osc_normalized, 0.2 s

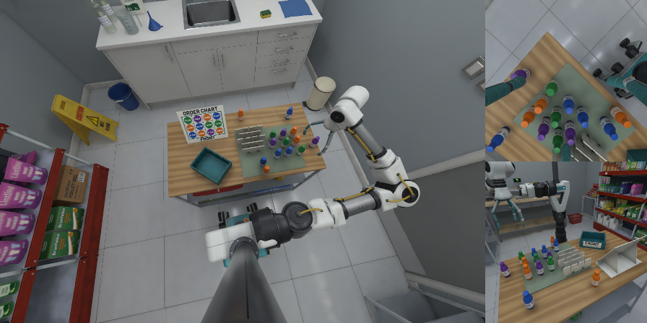R 366 -504 1106, -1 0 -100, -18 98 0, 139, tips 0 -76 200, 66 38 200, -66 38 200. Base. Camera 60 -25 1854, 36 -8 -93, -24 -97 -1

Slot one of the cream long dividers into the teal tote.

[0.136, 0.170, -0.115, -0.004, -0.007, 0.221, -0.38, 0.000, 0.046, 0.000, -0.038, -0.026, 0.000, 0.038, -0.020, 0.000, 0.000, 0.000, 0.000]
